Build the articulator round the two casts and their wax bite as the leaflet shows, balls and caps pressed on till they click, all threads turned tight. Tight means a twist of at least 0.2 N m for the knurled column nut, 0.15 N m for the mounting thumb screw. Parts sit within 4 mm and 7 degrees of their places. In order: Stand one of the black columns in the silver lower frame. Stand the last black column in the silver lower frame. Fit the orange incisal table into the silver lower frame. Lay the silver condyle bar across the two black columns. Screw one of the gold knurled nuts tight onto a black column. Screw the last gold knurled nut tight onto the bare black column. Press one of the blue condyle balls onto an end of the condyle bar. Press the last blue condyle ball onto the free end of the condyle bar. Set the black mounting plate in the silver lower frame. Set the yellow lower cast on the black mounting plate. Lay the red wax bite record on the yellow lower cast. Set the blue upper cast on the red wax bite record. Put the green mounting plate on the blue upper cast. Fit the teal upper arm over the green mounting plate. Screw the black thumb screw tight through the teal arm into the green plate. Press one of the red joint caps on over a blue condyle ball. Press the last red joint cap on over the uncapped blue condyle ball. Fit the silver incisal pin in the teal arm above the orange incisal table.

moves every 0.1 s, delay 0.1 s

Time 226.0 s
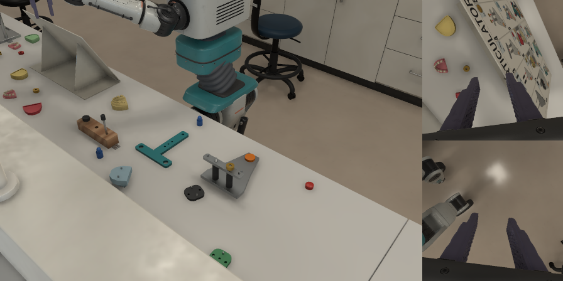C539 R469702738500600500491500600049e532627778 L328667651501600500584499554045e381623604

L475501476499455500500e499501510
L475505477499456501500e497503512
L478520479500461501500e495509503
L482536483500469500500
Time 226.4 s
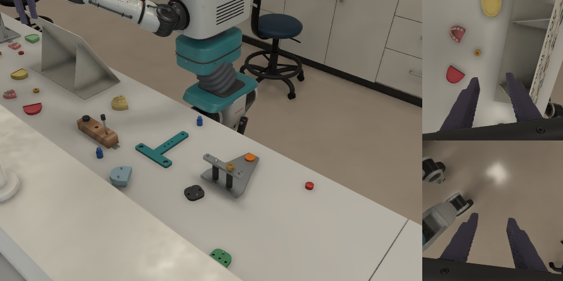C539 R469702738500600500491500600049e532627778 L317667641500600500529500596045e380624608

L489546489500481500500
L495550496500492501500
L499551500
L500552500500500500500e498518486
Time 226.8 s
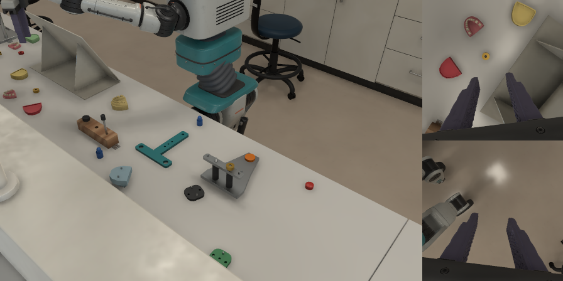C539 R469702738500600500491500600049e532627778 L312684636500600500498500600045e378632603

L500552500e498517491
L500552500e498519493
L500552500e498518496
L500550500
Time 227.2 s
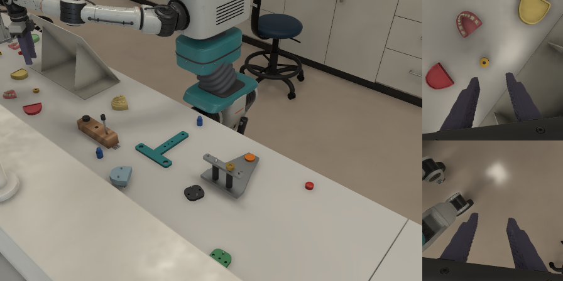C539 R469702738500600500491500600049e532627778 L311707636500600500497500600045e377641599

L500543500
L500532501
L500517500
L500505500
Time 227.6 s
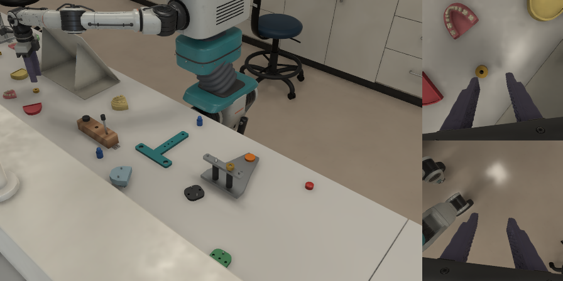C539 R469702738500600500491500600049e532627778 L312729636500600500498500600045e376648599

hold
hold
hold
L497500492
L495502484
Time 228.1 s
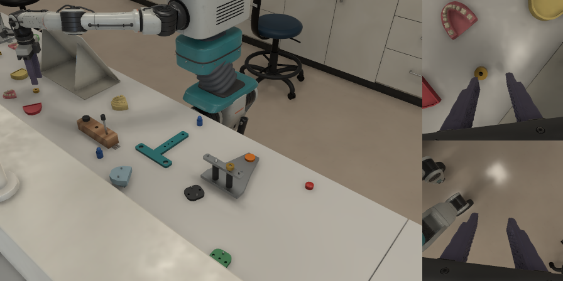C539 R469702738500600500491500600049e532627778 L312730636500600500498500600045e376649599

L496510486
L498518493
L499521497
L499518499
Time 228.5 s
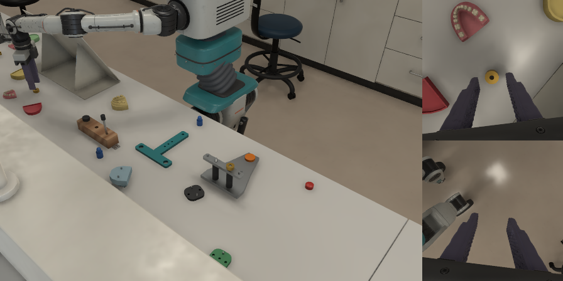C539 R469702738500600500491500600049e532627778 L310734631500600500498500600045e376651598

L500510500
hold
hold
L500500500500500500460
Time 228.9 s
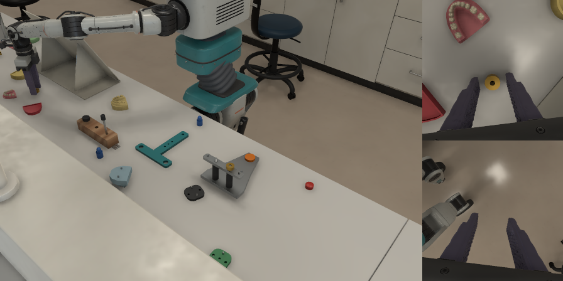C539 R469702738500600500491500600049e532627778 L310739630500600500498500600045e375653599

L500500500500500500460
L500500500500500500460
L500500500500500500465
hold
